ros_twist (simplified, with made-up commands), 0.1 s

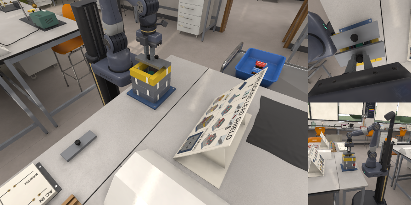R 364 -58 228, -1 0 -100, 100 0 -1, 21. Base. Camera 820 -595 644, -44 54 -72, 79 61 -3

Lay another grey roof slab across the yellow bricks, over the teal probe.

twist: {linear: {x: -0.004, y: -0.003, z: -0.001}, angular: {x: 0.00, y: 0.00, z: 0.00}}
gripper: {position: 0.000}
cmd_vel: {linear: {x: 0.000, y: 0.000}, angular: {z: 0.00}}
